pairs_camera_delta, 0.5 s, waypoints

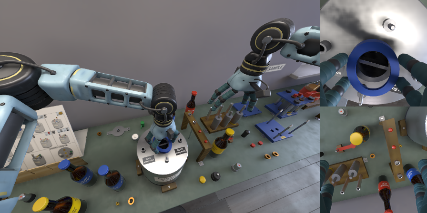R 259 -7 420, 0 71 71, -100 0 0, 112, tips 19 -66 131, 19 66 131, -19 66 131, -19 -66 131. L 10 140 452, 0 72 70, 83 -39 40, 63, tips 18 39 131, 19 -40 131, -19 -40 131, -19 39 131. Base. Head 0 45. Camera 1368, 0 -70 -71

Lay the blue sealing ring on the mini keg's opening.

R: position x=+0 y=+0 z=+0 index index_x=+0 index_y=+0 index_z=+0 middle middle_x=+0 middle_y=+0 middle_z=+0 ring ring_x=+0 ring_y=+0 ring_z=+0 | L: position x=+0 y=+7 z=+9 rotation rx=+0.7 ry=-0.8 rz=+0.8 grip=-1 thumb thumb_x=+0 thumb_y=+0 thumb_z=+0 index index_x=+0 index_y=+0 index_z=+0 middle middle_x=+0 middle_y=+1 middle_z=+0 ring ring_x=+0 ring_y=-1 ring_z=+0 | base forward=+0 left=+0 turn_left=+0.0
